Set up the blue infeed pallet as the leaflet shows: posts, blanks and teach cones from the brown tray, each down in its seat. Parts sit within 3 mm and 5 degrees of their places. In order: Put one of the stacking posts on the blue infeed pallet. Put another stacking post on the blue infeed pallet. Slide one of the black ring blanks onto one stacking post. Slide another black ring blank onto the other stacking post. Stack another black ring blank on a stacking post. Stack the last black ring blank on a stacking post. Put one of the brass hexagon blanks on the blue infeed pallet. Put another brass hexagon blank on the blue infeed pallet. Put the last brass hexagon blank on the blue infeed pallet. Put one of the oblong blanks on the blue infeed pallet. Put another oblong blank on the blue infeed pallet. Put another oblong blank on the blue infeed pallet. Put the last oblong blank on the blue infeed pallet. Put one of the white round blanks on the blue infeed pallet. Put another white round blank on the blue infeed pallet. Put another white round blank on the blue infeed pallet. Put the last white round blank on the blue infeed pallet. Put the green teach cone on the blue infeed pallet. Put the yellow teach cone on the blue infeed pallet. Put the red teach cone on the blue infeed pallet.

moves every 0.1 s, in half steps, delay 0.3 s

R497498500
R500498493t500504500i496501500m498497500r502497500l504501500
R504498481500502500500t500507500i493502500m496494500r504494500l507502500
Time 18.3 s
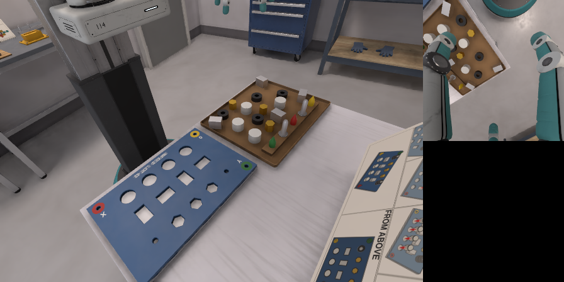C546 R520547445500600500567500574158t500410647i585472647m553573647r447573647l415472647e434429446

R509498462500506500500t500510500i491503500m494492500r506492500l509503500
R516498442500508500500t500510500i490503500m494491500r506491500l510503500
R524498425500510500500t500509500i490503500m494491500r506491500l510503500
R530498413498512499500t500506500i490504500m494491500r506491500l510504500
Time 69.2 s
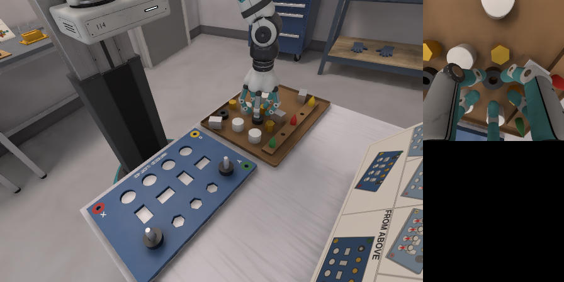C546 R529615397500600500531500405046t500469647i529491646m518525647r482525647l471491646e474469418

R497506500
R497518500
R497530500
R497534500
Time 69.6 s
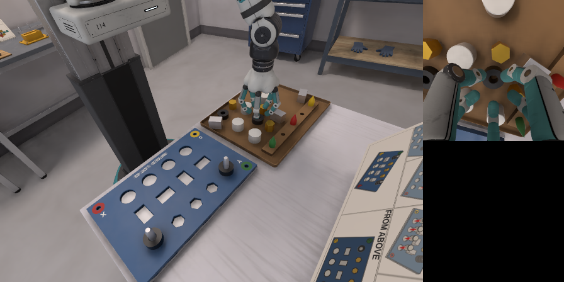C546 R528615396500600500531500405046t500469647i529491646m518525647r482525647l471491646e474469418

R497530500
R497522500
hold
Ri501499500
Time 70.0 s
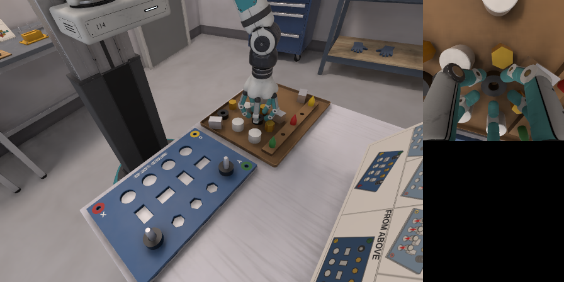C546 R528621397500600500531500405046t500469647i529491646m518525647r482525647l471491646e476473417

R498498499
hold
Rt500502499i499500500m499499500r501499500l501500500
R497498500t500506499i496501500m497496500r503496500l504501500
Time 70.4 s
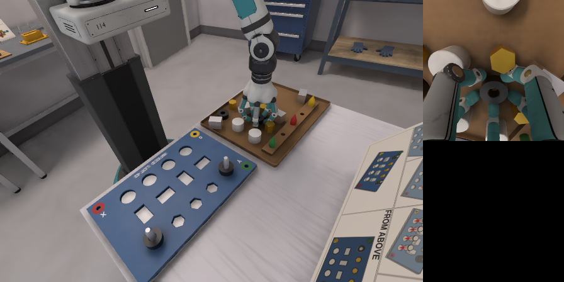C546 R528624397500600500531500405046t500469647i529491646m518525647r482525647l471491646e477476416

Rt500505500
Rt500504500i496501500m497496500r503496500
Rt500499500i495501500m499500500r501498500l504501500
Rt500501499i499500499m498498499r501498499l501500499
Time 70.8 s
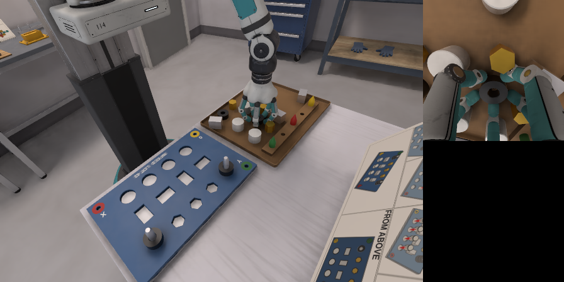C546 R528625397500600500531500405041t500472646i528491646m517523647r483523647l473491646e477476416

Rt500511496i487504494m491487493r509488493l513504494
Rt500520490i474508484m483477484r517477484l525508485
R497496500t500525486i467511478m479471477r521472477l533511478
R497484500m480472478l532511479
R497468498i469511479
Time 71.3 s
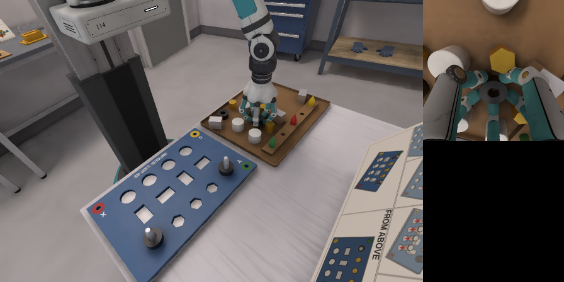C546 R528625397500600500531500405037t500473646i526491646m516522647r484521647l474491646e477476416

R493448492r519473478
R489430484
R480422467
R468424449
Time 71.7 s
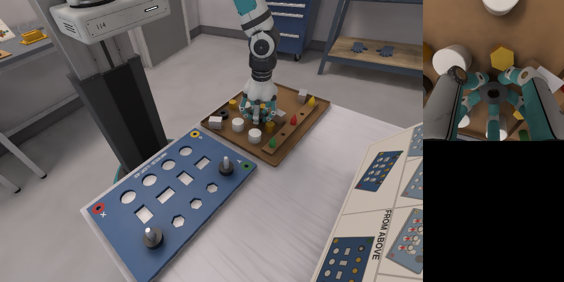C546 R528621396500600500531500405034t500475646i524492646m515521646r486520646l476492645e476473417

R459440432
R454458418
R450474413
R449484412
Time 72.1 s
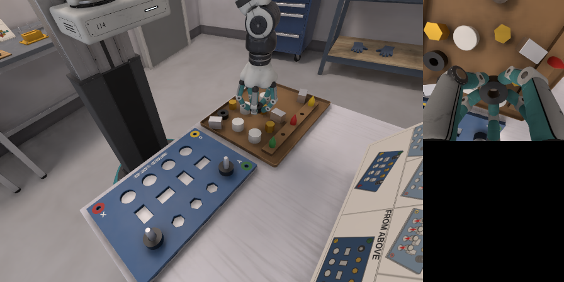C546 R524606389500600500531500405034t500475646i524492646m515521646r486520646l476492645e468461415

R447492410
R447498410
R447500410
R450500413i470512479r518472479l531510480
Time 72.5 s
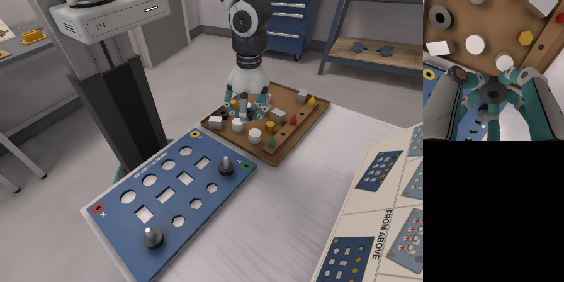C546 R514599370500600501531501405034t500475646i524492646m515521646r486520646l476492645e460458407

R455506424
R464510438497502500500
R478516463
R488520486
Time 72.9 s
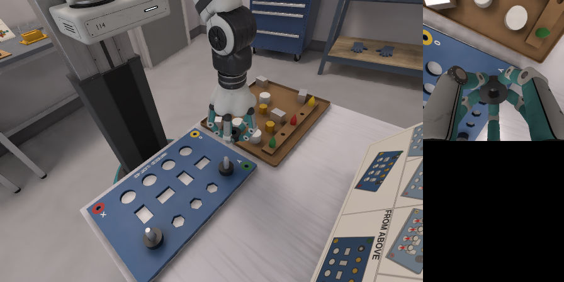C546 R503599350500600501531501405034t500475646i524492646m515521646r486520646l476492645e454460396

hold
R497502500
hold
hold
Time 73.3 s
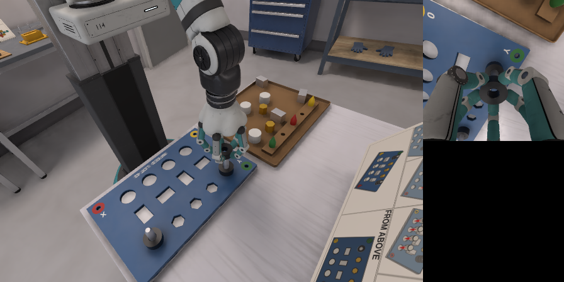C546 R498603341500600500531500405034t500475646i524492645m514521646r485520646l476492645e452464391

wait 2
R499498502
hold
R500498500
hold
R499498502
hold
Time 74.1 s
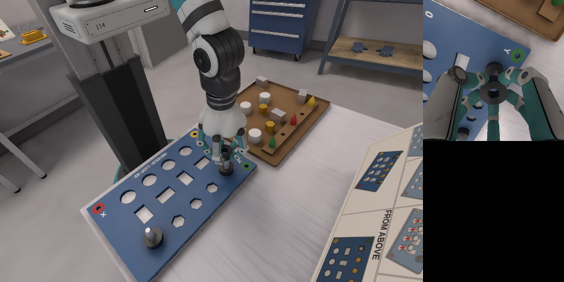C546 R498604341500600500530500405034t500475646i524492645m514521646r485520646l476492645e452464391

R497500500
R498506499
R500510500
R499508502t500524486i470512480m482471478
R497508500
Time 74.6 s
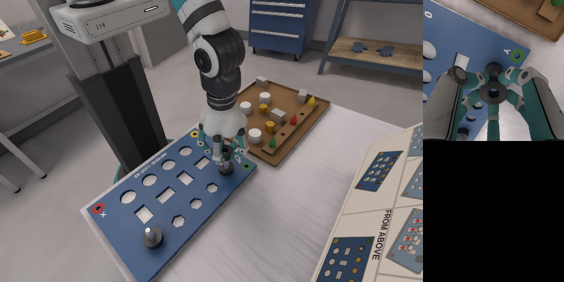C546 R498604341500600500530500405034t500475646i524492645m514521646r485520646l476492645e452464391

R497510500
R497522500
R499542502
R499542502
